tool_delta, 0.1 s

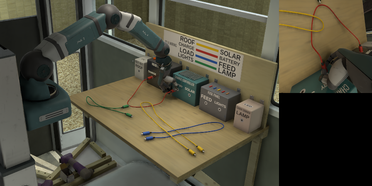R 182 762 1584, 70 70 -14, -57 66 49, 3, tips 18 33 107, 20 57 108, 6 45 62. Base. Camera 806, 0 44 90, 100 -1 0

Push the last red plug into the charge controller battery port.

R496500503500500500497t500508496i501492496m500500500 B500500500
